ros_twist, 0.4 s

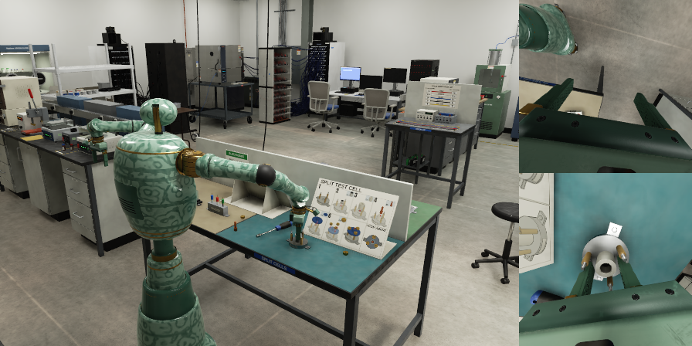R 408 -539 950, 0 -1 -100, -87 -50 1, 42. L 30 598 1187, 0 0 -100, 0 100 0, 110. Base. Camera -1017 -1527 1839, 72 62 -31, 65 -76 -1

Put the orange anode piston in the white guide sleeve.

right_twist: {linear: {x: 0.000, y: 0.000, z: 0.090}, angular: {x: 0.00, y: 0.00, z: 0.00}}
right_gripper: {position: 0.042}
left_twist: {linear: {x: 0.000, y: 0.000, z: 0.000}, angular: {x: 0.00, y: 0.00, z: 0.00}}
left_gripper: {position: 0.110}
cmd_vel: {linear: {x: 0.000, y: 0.000}, angular: {z: 0.000}}
